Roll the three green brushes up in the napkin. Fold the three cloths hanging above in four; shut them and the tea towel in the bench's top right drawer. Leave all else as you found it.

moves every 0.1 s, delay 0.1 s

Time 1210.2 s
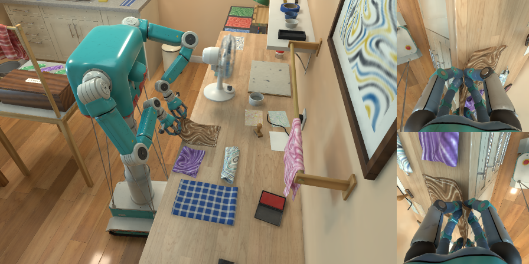C543 R462758530554584498452532581006t500491622i510500622m500510621r491500621e421727461 L468759562550585481576468557007t500511621i508500621m500491621r490500622e477674621

R493485501502501509500 L493485502502500509500
R493485502502500509500 L493485502501500509500
R493485501502500509500 L493485501501500509500
R493485501502500509500 L494485501502500509500
R494486501501500509500 L493486501502500509500
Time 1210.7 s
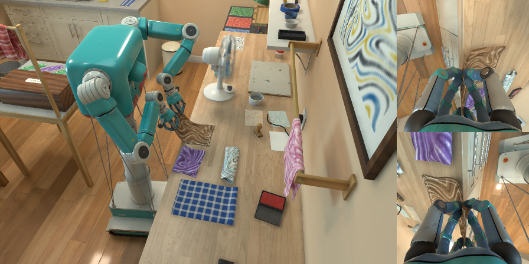C543 R458751531538592502447520583006t500491622i510500622m500510621r491500621e423727464 L464752563535592484580480556007t500511621i508500621m500491621r490500622e479665624

R496491501 L495491501
R498496501500500502500 L498496500500500502500
hold
hold
hold
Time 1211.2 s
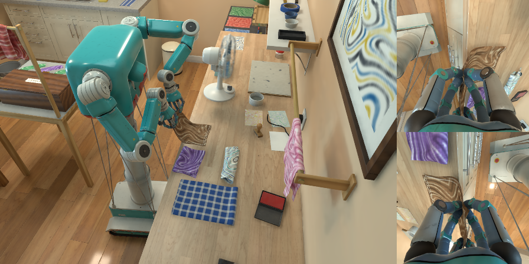C543 R457748531532595502446516583006t500491622i510500622m500510621r491500621e424727467 L462749563528595485582485556007t500511621i508500621m500491621r490500622e479660625

hold
hold
R500500500
hold
hold
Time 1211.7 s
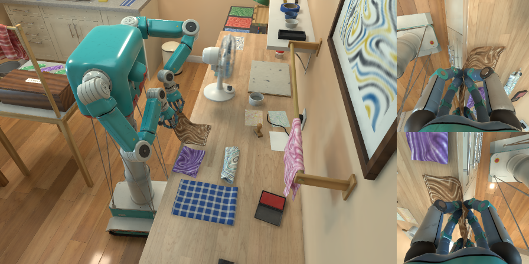C543 R457749531532595502446516583006t500491622i510500622m500510621r491500621e424727467 L462749564528595485582484556007t500511621i508500621m500491621r490500622e479660625

hold
hold
hold
hold
hold
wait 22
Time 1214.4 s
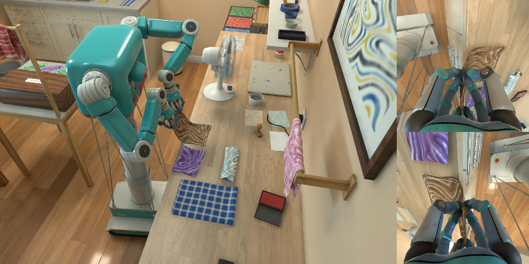C543 R457749531532595502446516583006t500491622i510500622m500510621r491500621e424727467 L462749564528595485582484556007t500511621i508500621m500491621r490500622e479660625

hold
hold
hold
hold
hold
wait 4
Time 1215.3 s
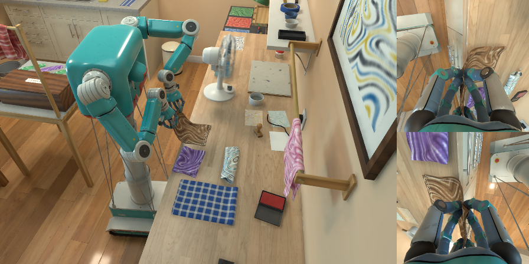C543 R457749531532595502446516583006t500491622i510500622m500510621r491500621e424727467 L462749564528595485582484556007t500511621i508500621m500491621r490500622e479660625

hold
hold
hold
hold
hold
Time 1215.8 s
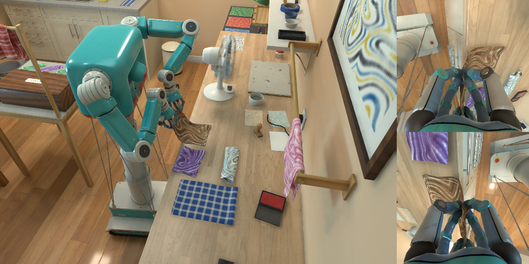C543 R457749531532595502446516583006t500491622i510500622m500510621r491500621e424727467 L462749564528595485582484556007t500511621i508500621m500491621r490500622e479660625

hold
hold
hold
hold
hold
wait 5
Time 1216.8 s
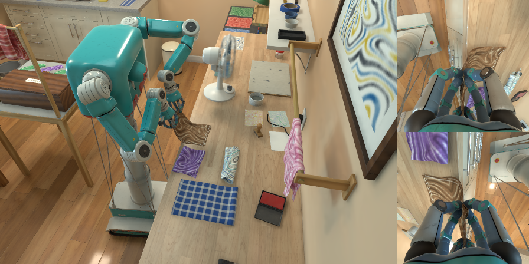C543 R457749531532595502446516583006t500491622i510500622m500510621r491500621e424727467 L462749564528595485582484556007t500511621i508500621m500491621r490500622e479660625

hold
hold
hold
hold
hold
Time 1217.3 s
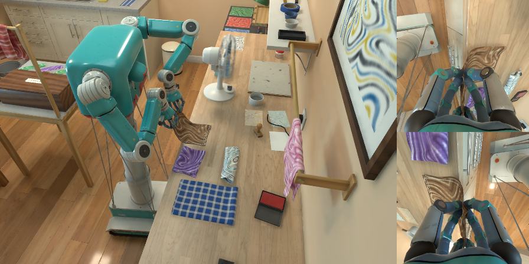C543 R457749531532595502446516583006t500491622i510500622m500510621r491500621e424727467 L462749564528595485582484556007t500511621i508500621m500491621r490500622e479660625

hold
hold
hold
hold
hold
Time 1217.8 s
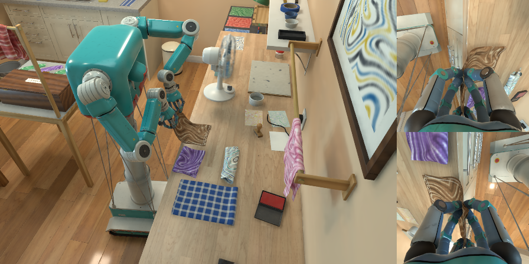C543 R457749531532595502446516583006t500491622i510500622m500510621r491500621e424727467 L462749564528595485582484556007t500511621i508500621m500491621r490500622e479660625

hold
hold
hold
hold
hold
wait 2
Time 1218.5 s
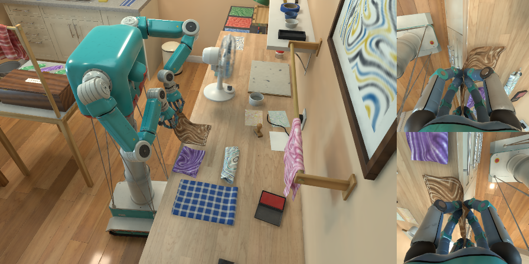C543 R457749531532595502446516583006t500491622i510500622m500510621r491500621e424727467 L462749564528595485582484556007t500511621i508500621m500491621r490500622e479660625

hold
hold
hold
hold
hold
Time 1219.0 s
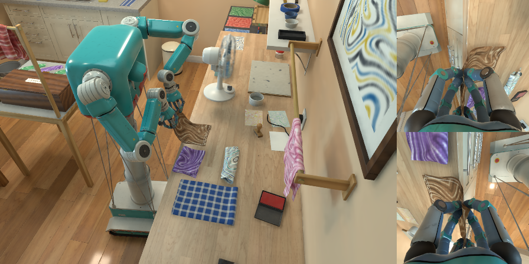C543 R457749531532595502446516583006t500491622i510500622m500510621r491500621e424727467 L462749564528595485582484556007t500511621i508500621m500491621r490500622e479660625

hold
hold
R506498499501500503500 L506499499501500504500
R512498497502500507500 L513498498502500507500
R515498497502500509500e512493498 L516497497502500509500m500504498
R515498497502500510500e518489495 L515498496502500510500
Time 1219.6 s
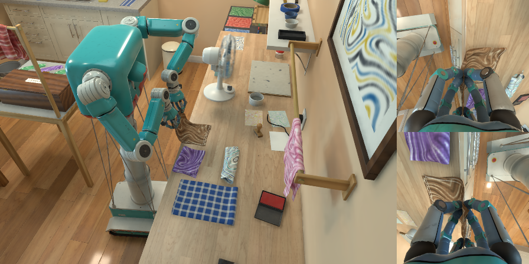C543 R460748531525597504445511583006t500491622i510500622m500510621r491500621e425727467 L466749563522597487582489556007t500511621i508500621m500491621r490500622e479658626

R515498497502500509500e520486493 L515497496501500509500
R514498497502500509500e520485492 L515497496501500509500
R514498497502500509500e520484492 L515497497502500509500
R515498497502499509500e519484493 L515498497502500509500
R515498497502499509500e518483493 L515498497502500509500
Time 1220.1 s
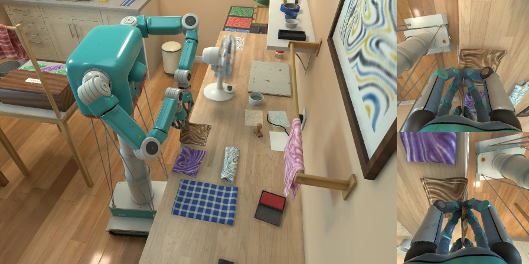C543 R468748529508599507444499583006t500491622i510500622m500510621r491500621e436719463 L474748561505599490583501555006t500511621i508500621m500491621r490500622e479653626

R514498497502500509500e517483494 L514498497502500509500
R514499497502500508500e515485496 L514499497501500508500
R514499496502500507500e512488498 L514499497501501507500
R513500497501500507500e511489499 L513500497501501507500
R512501497501500506500e510490500 L512501497501500507500
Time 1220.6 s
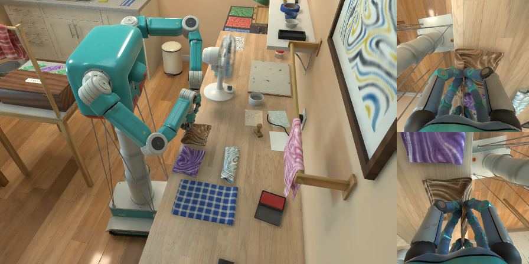C543 R476748527493599510445487583006t500491622i510500622m500510621r491500621e444711461 L482748560490599493582513555007t500511621i508500621m500491621r490500622e479656625

R512503497501500506500e507493502 L512503498502500506500
R511504497502500506500e505496503 L512504497501500505500
R511506498502500505500 L511506497501500505500
R511507497501500505500 L511506498501500505500
R510507498501500505500 L511507498501500505500e498510489
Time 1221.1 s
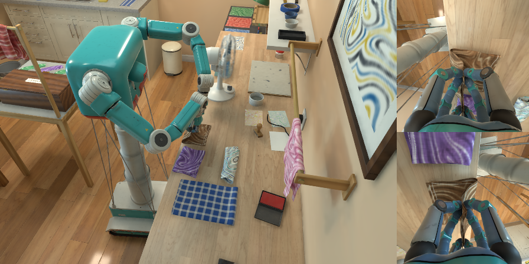C543 R482751526482598513447479582006t500491622i510500622m500510621r491500621e448708462 L488751558478598495581521556007t500511621i508500621m500491621r490500622e479662621

R510508498501500505500 L511508498501500505500
R510508497501500504500 L509508498501500504500
R509509497500500503500 L508509498501500504500
R509510498500500503500 L509509498501500503500
R508510498501500504500 L509510498501500503500
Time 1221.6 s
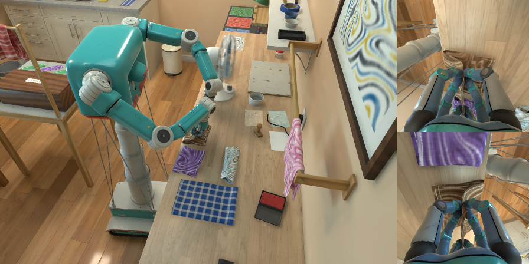C543 R488756525474595514449474582006t500491622i510500622m500510621r491500621e450706466 L494756557470595497579527556007t500511621i508500621m500491621r490500622e478669615

R508509498501500504500 L509510498501500503500
R508509498500500503500 L508510498501500503500
R505505499 L504505499500500502500
hold
hold
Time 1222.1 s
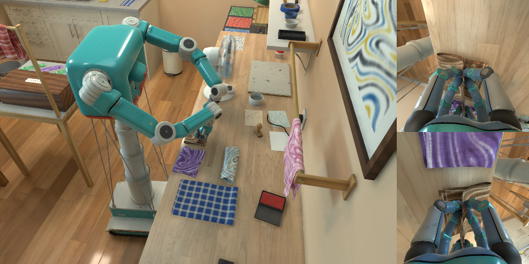C543 R492760524468594515451470582006t500491622i510500622m500510621r491500621e453705471 L498761556465594498577530556007t500511621i508500621m500491621r490500622e475677607

R498499500
hold
L500499500
hold
hold
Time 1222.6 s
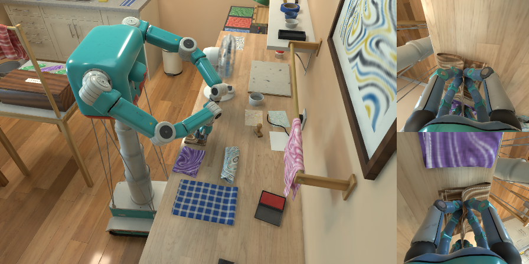C543 R492761524469594515451471582006t500491622i510500622m500510621r491500621e452705471 L498761556465594498577530556007t500511621i508500621m500491621r490500622e475677607

hold
hold
hold
hold
hold
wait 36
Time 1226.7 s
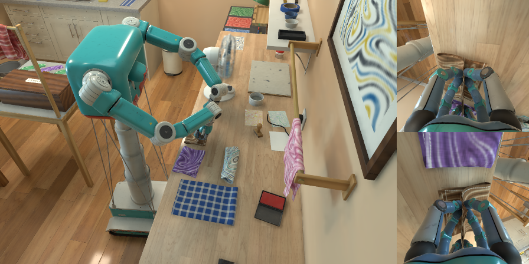C543 R492761524469594515451471582006t500491622i510500622m500510621r491500621e452705471 L498761556465594498577530556007t500511621i508500621m500491621r490500622e475677607

hold
hold
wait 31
R500501500501500501500 L500501500500500501500
R501504500501500502500 L501504500501500502500
R501506500500500503500 L501506500501500503500
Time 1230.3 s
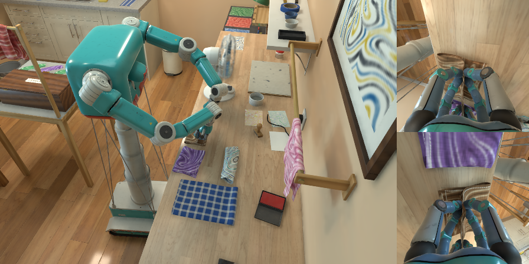C543 R492761524468594515451470582006t500491622i510500622m500510621r491500621e452705471 L498761556465593498577530556007t500511621i508500621m500491621r490500622e475678606

R501506499500500502500 L501505500
R501505500501500502500 L501506500500500502500
R501505500501500502500 L501505499500500502500
R501505499500500502500 L501505499501500502500
R501505499500500502500 L500505500501500502500
